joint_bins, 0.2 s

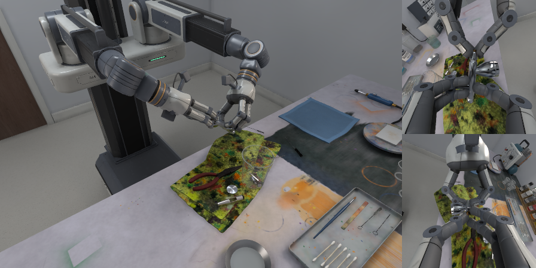R joints 2 91 156 48 -75 -22, 699 -11 140, 30 71 -64, 89 4 45, 0, tips 0 -9 145, 12 9 146, -12 3 145. L joints 4 86 171 52 -72 -22, 718 35 101, 32 -73 -60, -91 -6 -42, 5, tips 0 15 130, 12 -7 131, -12 -7 131. Torso joints 596. Camera 1149 -351 543, -65 44 -62, 59 81 -3

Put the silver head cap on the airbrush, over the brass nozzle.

127 129 123 125 133 196 0 128 128 128 128 128 128 128 128 129 128 128 128 128 128 128 0 128 128 128 128 128 128 128 128 128 128
